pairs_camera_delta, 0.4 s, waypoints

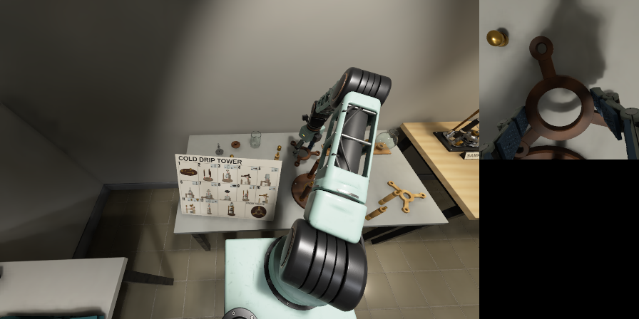R 336 -44 992, 1 57 82, 88 -40 27, 88. Base. Camera 1575, 0 -58 -82

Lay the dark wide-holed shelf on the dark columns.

position x=+7 y=-32 z=-145 rotation rx=-0.3 ry=+5.4 rz=+8.6 grip=-11 | base forward=+0 left=+0 turn_left=+0.0
